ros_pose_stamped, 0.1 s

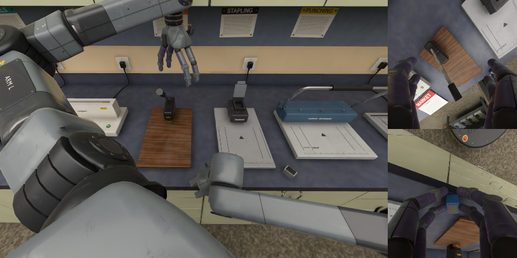R 332 216 929, 11 29 -95, -94 35 0, 17, tips 22 -18 175, 22 19 174, -22 23 175, -22 -23 175. L 498 548 1212, 0 0 -100, 0 -100 0, 151, tips 22 88 176, 22 -88 176, -22 -88 176, -22 88 176. Camera 106 57 1548, 48 48 -74, 71 -70 0
right_pose: {position: {x: 0.3324, y: 0.2162, z: 0.9291}, orientation: {x: -0.565, y: 0.810, z: 0.087, w: 0.128}}
right_gripper: {position: 0.0174}
right_thumb: {thumb_x: 0.0221, thumb_y: -0.0180, thumb_z: 0.1746}
right_index: {index_x: 0.0221, index_y: 0.0186, index_z: 0.1740}
right_middle: {middle_x: -0.0221, middle_y: 0.0227, middle_z: 0.1752}
right_ring: {ring_x: -0.0221, ring_y: -0.0226, ring_z: 0.1752}
left_pose: {position: {x: 0.4983, y: 0.5480, z: 1.2122}, orientation: {x: 1.000, y: 0.000, z: 0.000, w: 0.000}}
left_gripper: {position: 0.1513}
left_thumb: {thumb_x: 0.0221, thumb_y: 0.0876, thumb_z: 0.1759}
left_index: {index_x: 0.0221, index_y: -0.0877, index_z: 0.1758}
left_middle: {middle_x: -0.0221, middle_y: -0.0877, middle_z: 0.1758}
left_ring: {ring_x: -0.0221, ring_y: 0.0877, ring_z: 0.1758}

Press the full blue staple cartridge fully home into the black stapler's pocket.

right_pose: {position: {x: 0.3327, y: 0.2162, z: 0.9291}, orientation: {x: -0.565, y: 0.810, z: 0.087, w: 0.128}}
right_gripper: {position: 0.0000}
right_thumb: {thumb_x: 0.0221, thumb_y: 0.0016, thumb_z: 0.1653}
right_index: {index_x: 0.0221, index_y: -0.0092, index_z: 0.1607}
right_middle: {middle_x: -0.0221, middle_y: -0.0099, middle_z: 0.1602}
right_ring: {ring_x: -0.0221, ring_y: 0.0099, ring_z: 0.1601}
left_pose: {position: {x: 0.4984, y: 0.5480, z: 1.2121}, orientation: {x: 1.000, y: 0.000, z: 0.000, w: 0.000}}
